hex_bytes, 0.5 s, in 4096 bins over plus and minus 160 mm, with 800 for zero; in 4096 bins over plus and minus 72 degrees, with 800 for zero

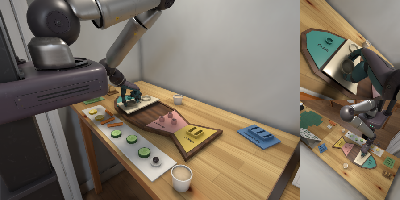R -108 357 785, 3 100 0, 77 -2 64, 52, tips 15 14 124, 24 81 125, 7 81 125, -10 43 56, -22 42 51. Base. Camera 413, -1 40 91, 100 2 0

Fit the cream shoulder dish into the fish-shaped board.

80A80488D80B7FF8039B6800800800800800800800800800800800800800800800800800800
